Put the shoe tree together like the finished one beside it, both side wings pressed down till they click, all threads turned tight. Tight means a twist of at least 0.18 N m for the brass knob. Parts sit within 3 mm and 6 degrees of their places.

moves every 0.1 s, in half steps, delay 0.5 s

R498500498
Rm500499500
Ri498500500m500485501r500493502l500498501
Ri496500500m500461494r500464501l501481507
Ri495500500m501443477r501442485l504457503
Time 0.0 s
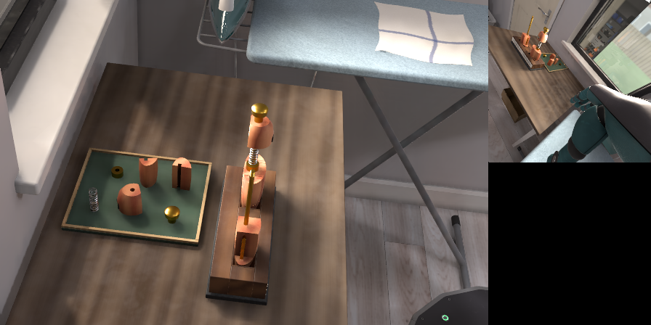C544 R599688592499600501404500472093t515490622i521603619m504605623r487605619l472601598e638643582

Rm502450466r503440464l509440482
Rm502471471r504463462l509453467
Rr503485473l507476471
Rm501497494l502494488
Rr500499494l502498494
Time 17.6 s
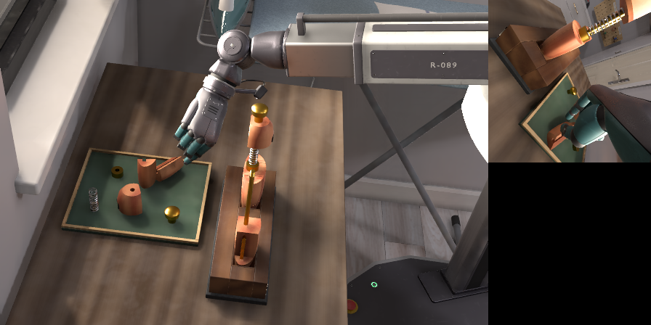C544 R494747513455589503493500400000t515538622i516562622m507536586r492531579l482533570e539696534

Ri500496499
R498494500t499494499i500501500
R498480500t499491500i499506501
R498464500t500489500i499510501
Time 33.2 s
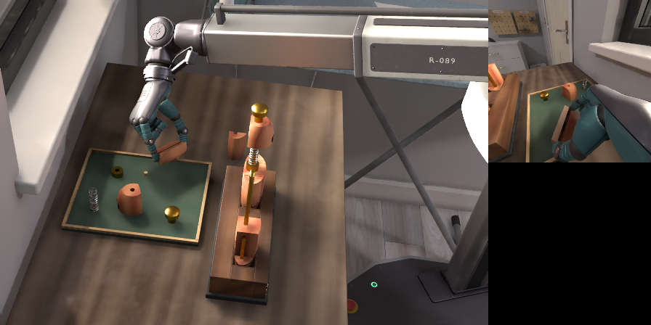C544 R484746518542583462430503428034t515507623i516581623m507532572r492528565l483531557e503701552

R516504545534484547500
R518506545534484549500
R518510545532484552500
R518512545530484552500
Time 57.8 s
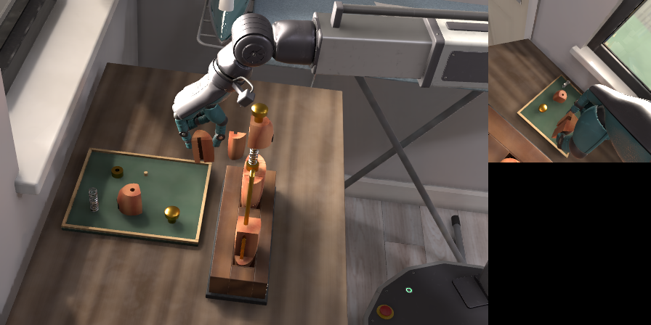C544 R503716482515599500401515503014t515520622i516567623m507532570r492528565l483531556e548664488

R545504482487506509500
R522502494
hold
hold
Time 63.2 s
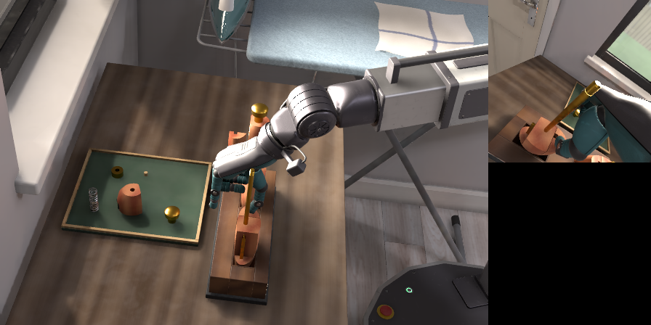C544 R516729463500599488400501509029t515515621i515581623m506536587r492532578l482532570e567678476

R476448528505518488500t500502500i500498500
R460458549504530478500
R448472576496542472500
R448486598488552473500t500501500i500499500
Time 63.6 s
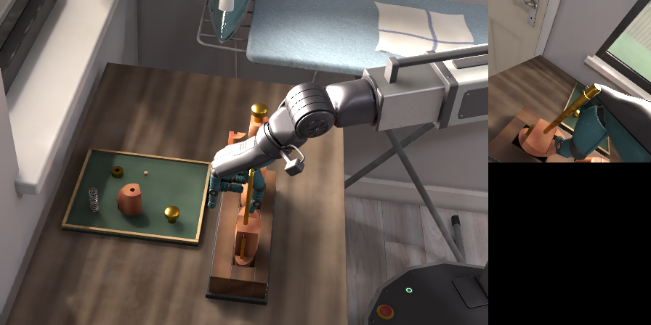C544 R515726463500599488400501510027t515516622i515580623m506537587r492532578l482532570e567675475

R459504616480558481500i500499500
R476520624475564494500
R498534625475568512500i500499500
R519542617480570524500
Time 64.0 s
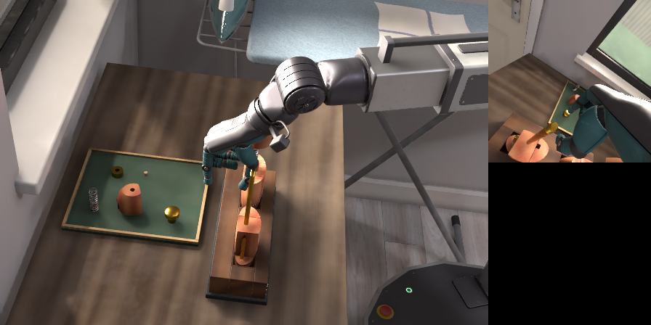C544 R510716470510599490404512526024t515518622i515578623m506537587r492532578l482532570e554664479

R536550605489570533500
R546558595497570538500t500503499i500501500
R551562582507570542500t501513497i501491499m501499497r500499497l501500498
R550562570513568541500t500499500i500501500m501500500r500499500l500500501
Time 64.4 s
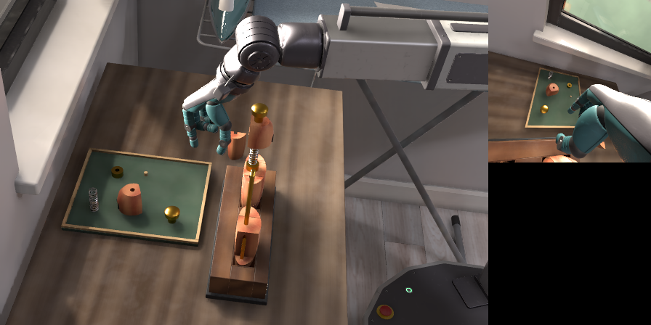C544 R503718494510594468425528560023t515519622i515578623m506537587r492532578l482532570e547666499

R543558557517560535500t500497501i500499500l500500501
R536552543516550527500t499493501i499503500m500500501
R524540530516538521500
R516528519513526513500
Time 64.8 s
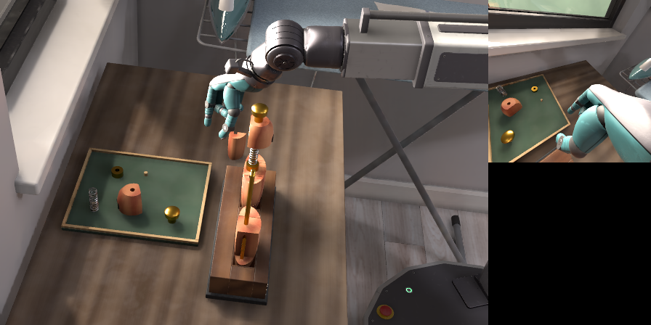C544 R510730518464588469463517591018t515523621i515576623m506536586r492532578l482532570e567681508

R507514508507514508500
R502506502
hold
hold
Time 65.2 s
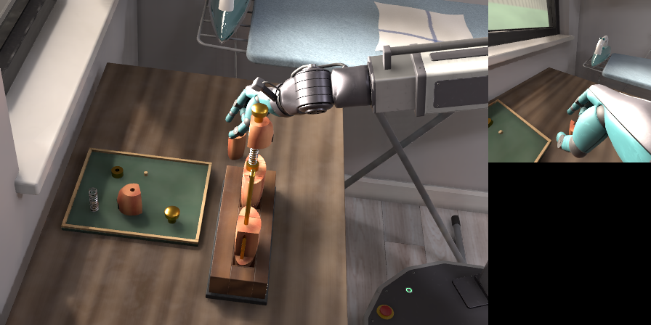C544 R518741529439579496497503600021t515520622i515576623m507536587r492531579l482532570e576696504

hold
R500514498502500498500t500503500i500497500
R502526498502498498500t500505500i500495500
R502528496i500495500
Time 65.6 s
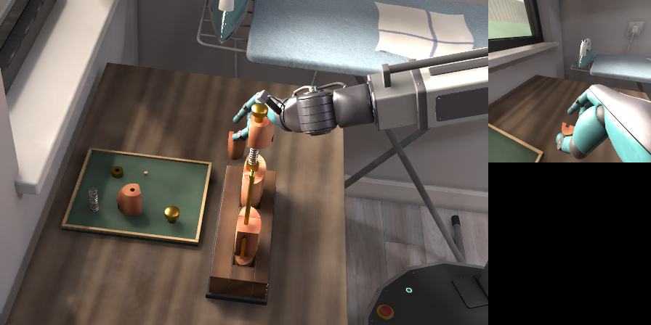C544 R519742530436577502503501600022t515519622i515576623m507536587r492531579l482532570e576699502

R502524496500498498500t501505500i501495500r500500499
R500514498t501514497i502486498m500499497r500499496l501500497
R498506500t500500501i500501500m499500500r500500499l500501500
Rt499497501i499504500m500500501
Rt499493501i498507500
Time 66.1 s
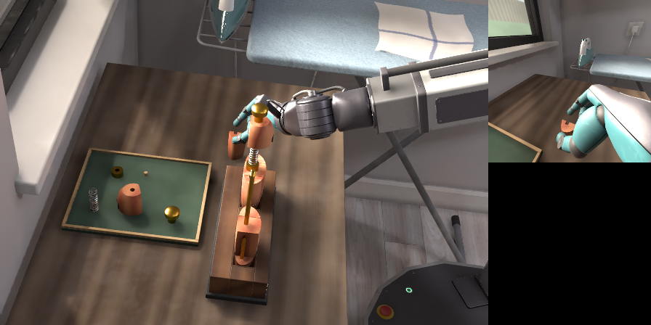C544 R519746530437578502503500600016t515523622i515572623m507536586r492531579l482532570e577703502

Rt500497500i499502500
Rt500503500
Rt500506500i500498500
hold
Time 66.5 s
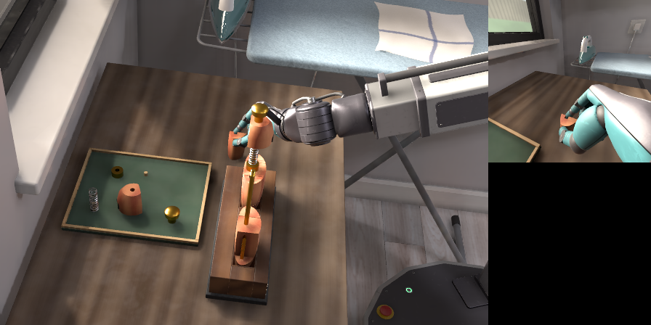C544 R519748530437578501502500600007t515529621i516566623m506536585r492531577l482532569e576704501

Rt500505500i500497500
Rt500504500
Rt500504500i500498500
Rt500504500i500497500
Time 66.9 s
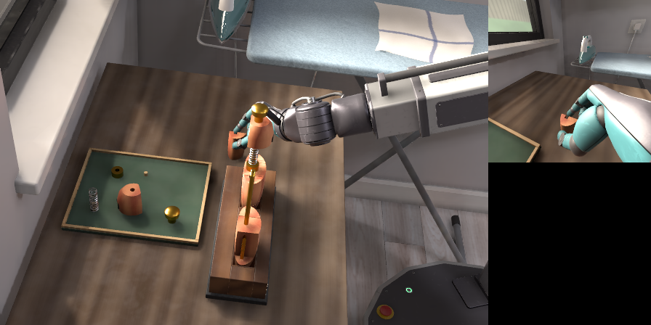C544 R519748530437578501502500600011t515527622i515570623m507536587r492531578l482533570e576704501

Rt500504500i500496500
R498500500t500502499i500498500
Rt501506497i501494499m500499497r500499497l501499498
Rt501509496i501492498m500498496r500499496l502499496
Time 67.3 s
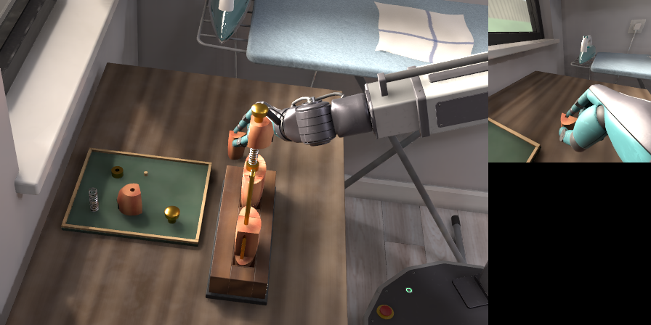C544 R519748530437578501502500600004t515533622i515567623m507536587r492531578l482533570e576704501

Ri501492499m500498496r500499496
Ri501492499m500498496r500499496l502499496
Rm500498496r500499496l501499496
Rm500499496r500499496l501499496
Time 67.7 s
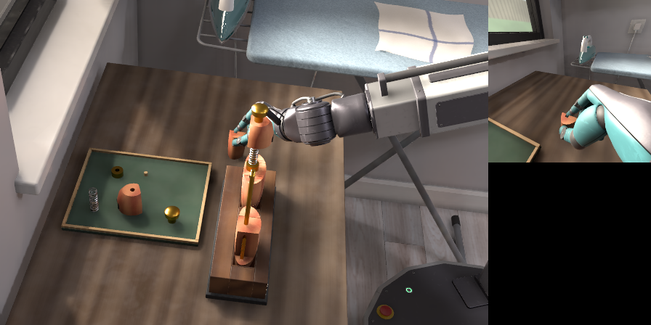C544 R519748530437578501502500600003t515533622i515566623m507536587r492531578l482533570e576704501

R500496500m500499496r500499496l501499496
R498482498t501510497m500499496r500499496l501500496
R496464496500498500500m500499496r500499496
R491442489496496498500m500499496r500499496
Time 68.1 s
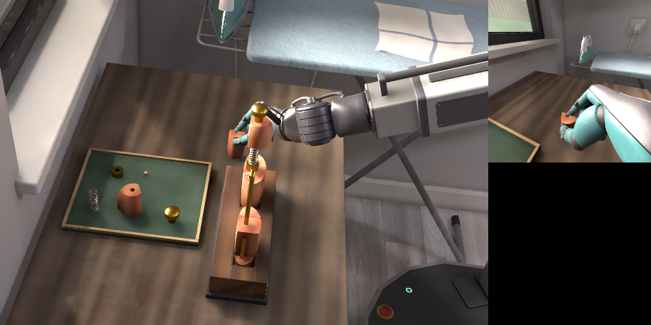C544 R519748530437578501502500600000t515534621i515565623m507533581r492530573l483531565e576704501

R486424479492492499500m500500496r500500496l500501498
R479408466490490499500
R474398456490488499500
R472392446490488499500m500500497r500500497
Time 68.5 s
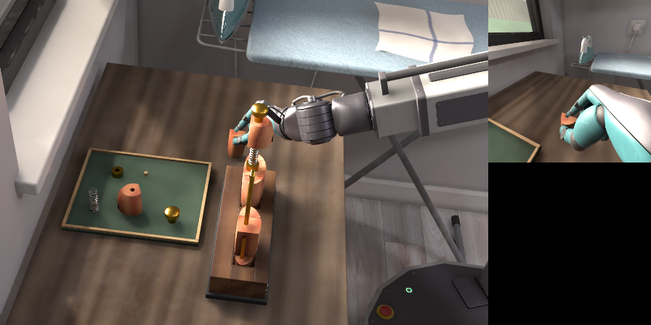C544 R519745529438578501502500600000t515534622i515565623m507532577r492529569l484530559e576701501

R471392442492488499500
R473398436494490498500
R472400428494492498500
R478406420
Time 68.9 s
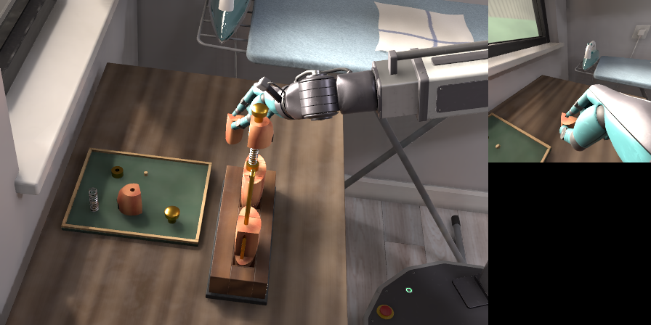C544 R516728524439579493496505600000t515534622i515565623m507532572r492528565l483531557e575684499

R483414415
R495432414
R509450415502502500500
R527472416504504500500
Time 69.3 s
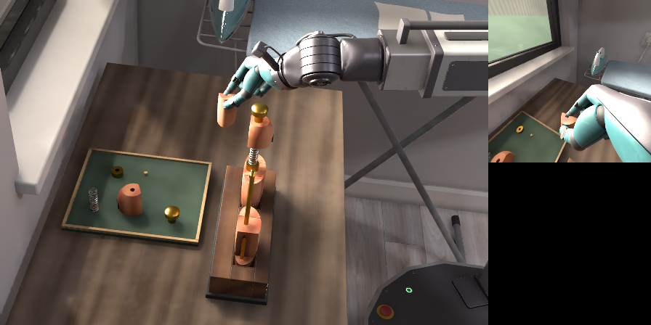C544 R510703508441579484488511599000t515534622i515565623m507532570r492528564l483531556e571664492

R541492414506504500500
R560514417508504497500
R572534418508506497500
R576552420510506497500
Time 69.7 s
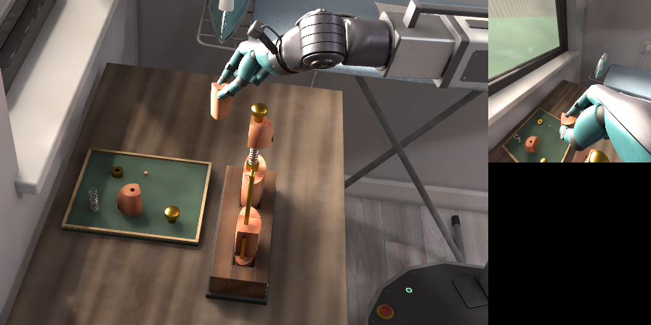C544 R509689493441579483488512599000t515534622i515565623m507532570r492528564l483531556e569651477

R572566420510506497500
R554572422510506497500
R536574421508504499500
R516570424506502502500
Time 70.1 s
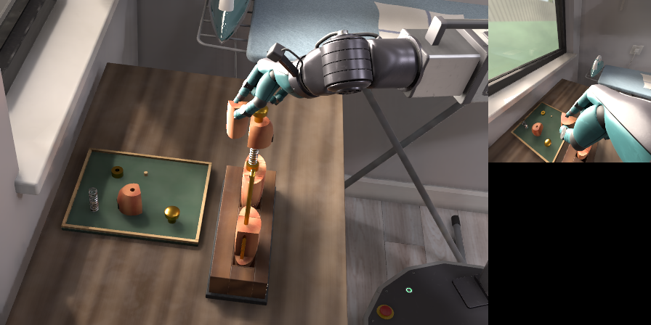C544 R519688475441580490492507599000t515534622i515565623m507532570r492528564l483531556e578654460

R503560436506502502500
R496544452504502502500
R493530466
R495516484
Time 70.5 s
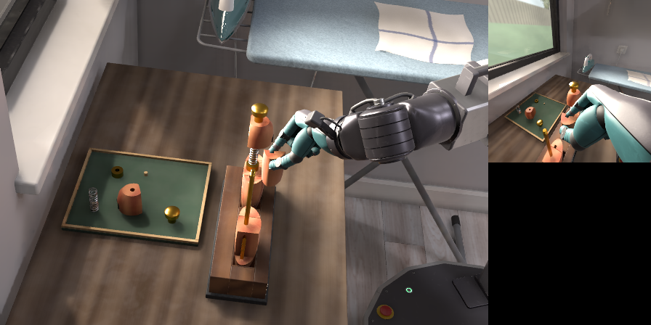C544 R533702458442581498496500600000t515534622i515565623m507532570r492528564l483531556e588667442

R498506496
hold
hold
hold
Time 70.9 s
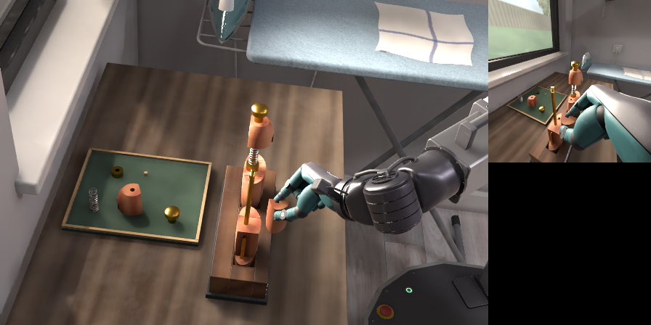C544 R534713445440580503498495600000t515534622i515565623m507532570r492528564l483531556e587676431

hold
hold
R496500504
hold
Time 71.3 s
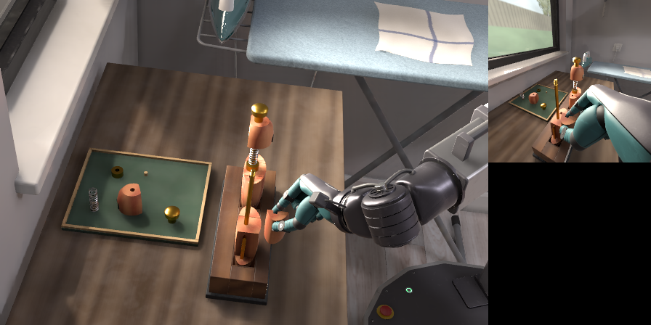C544 R534714443440580502498496600000t515534622i515565623m507532570r492528564l483531556e587677430

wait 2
R490500503
R482502505498500500500
R478502506498498500500
R478502506496498500500
R478502506
R479502508498500502500t502509497
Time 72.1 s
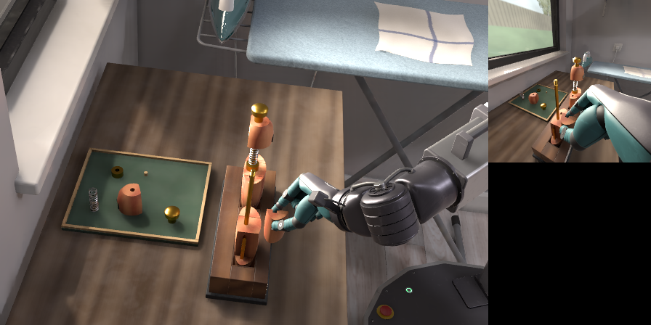C544 R533714444440580502498496600000t515534622i515565623m507532570r492528564l483531556e586677431

R478502506498498502500
R478500506496498500500
R478502506496498500500
R481504508
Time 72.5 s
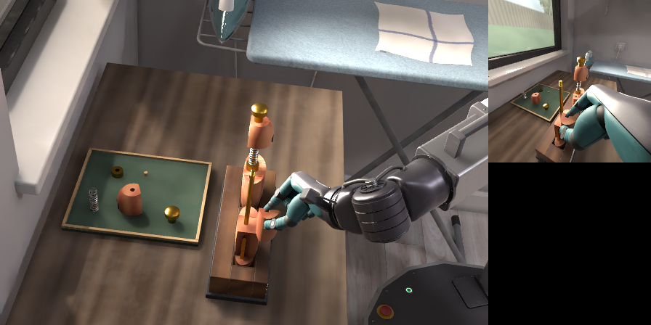C544 R529715445440580500497498600000t515534622i515565623m507532570r492528564l483531556e582677432

R486512505
R492516503
R498520502
R498520502
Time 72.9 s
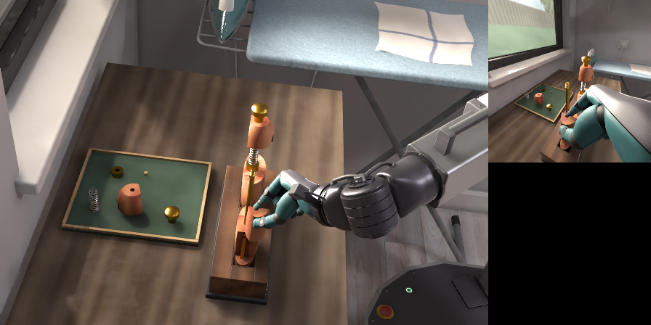C544 R524715446439580498496500600000t516533622i515565623m507532570r492528564l483531556e579677433

R498524502
R498526502
R500530502
R500534502
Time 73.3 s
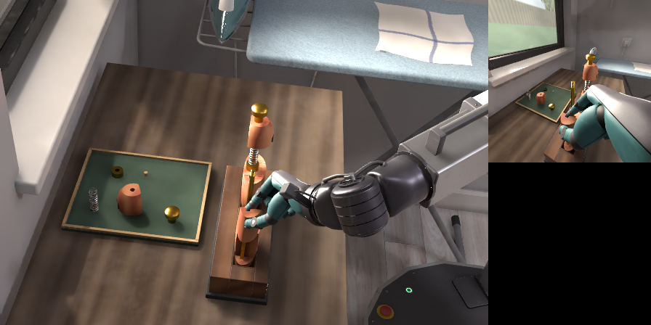C544 R523718446439579497496500600000t516533622i515565623m507532570r492528564l483531556e578679434

R498530502
R498522502
R498512502
hold
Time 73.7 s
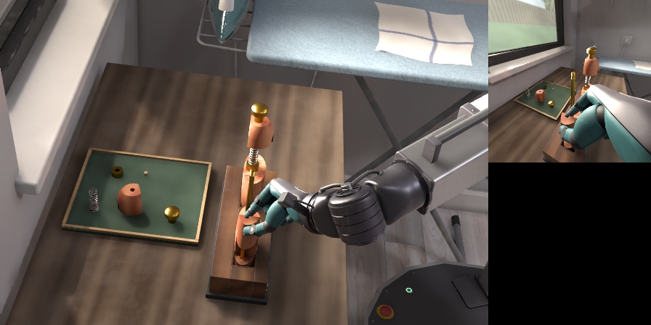C544 R523723446439579497496500600000t516533622i515565623m507532570r492528564l483531556e578684434

hold
Rt500505499i500497500r500500499
Rt499500500i501500500r500500499
Rt500499500i500501500r499500500
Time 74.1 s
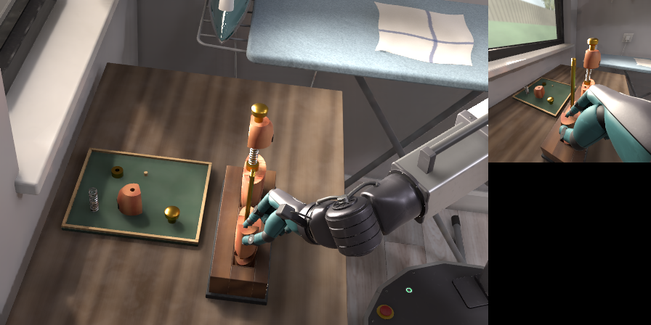C544 R523729446439579497496500600000t516533622i515565623m507532570r492528564l483531556e578688434

Rr499500500
R500490500t500500499i499501500r500500499
R502480500t500499499i499502500r500500499
R502484500t501495499i500505500m500500501r501500500l500500501
Rt500494500m500500503r500501506l500500502
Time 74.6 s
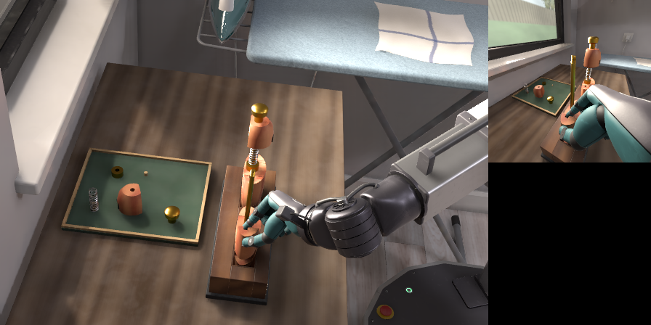C544 R523729446439579497496500600002t515532622i516565623m507532570r492528564l483531556e578688434

Ri500502500m500502511l499500507
Rm500502508r499502510l499500510
R498500502t500502501i500496500m499504513r499502509l499501512
R498498504506504498500t500505501i500495500
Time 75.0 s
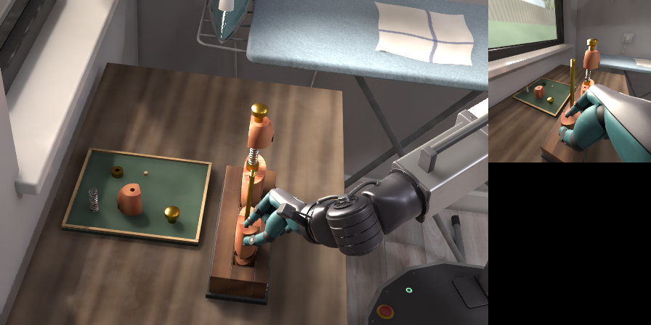C544 R523726446439579497496500600003t515531621i515567623m507532570r492528565l483531556e578686434

R498496506511506493500
R498498506517508491500t499505500i500496500
R498500506519510488500t500505499i501495499
R498504506519510490500t500505499i501495499
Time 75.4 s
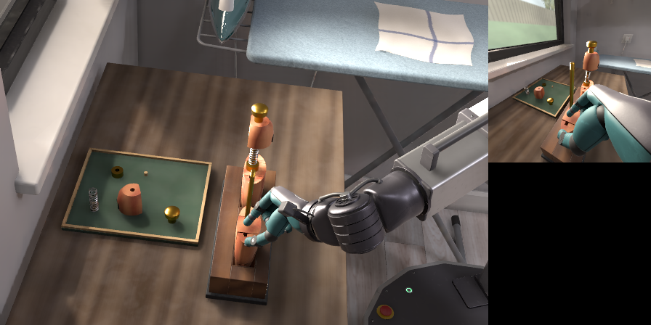C544 R523726446439579497496500600011t515526622i515569623m507534581r492530575l482531567e578686434

R498510506515508493500t500505500i500498500
R498516504510506495500i500503500
R496518502t500503500
R496518502t500504500i500499500
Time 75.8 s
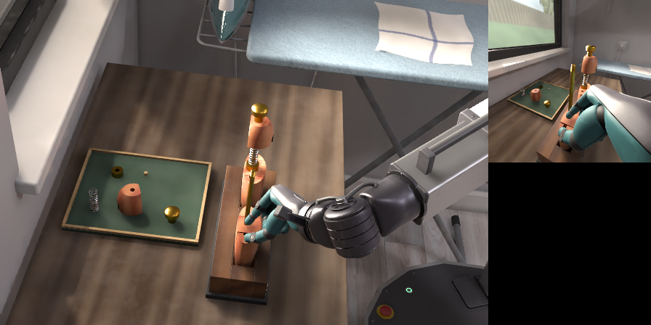C544 R524726447443582507500491600004t515531622i515564622m506536587r491531579l482532570e575686430

R494520502t498502501i500496499
R492524503
R490526505500500498500t495499502i500497500
Rt495498502i500504501
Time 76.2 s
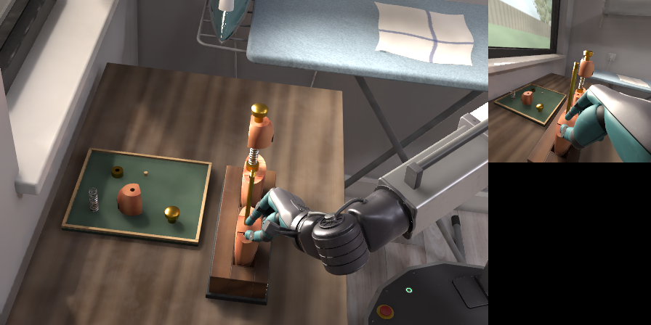C544 R524728448448583518505481598000t516538622i516562622m506536587r491531579l482532571e572690427

R494520502i499504501
Ri500501500
Ri500497499
hold
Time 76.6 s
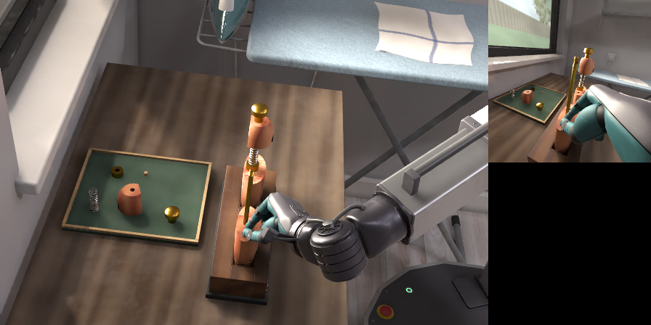C544 R523730448448583519505481598000t520546620i516559621m506536587r491531579l482532571e571692426

Ri499504501
Ri499505501
hold
R494518502t494488501i500501500
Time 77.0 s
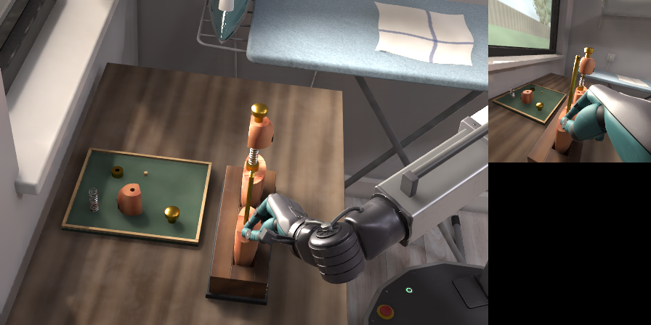C544 R523730448448583519505480598000t521547621i517559622m506536587r491531579l482532571e571692426

R498504502t492481502i499504501
R504486498t491475501i498509501
R515470485t492471501i498514501
R526458472t493469500i498519501
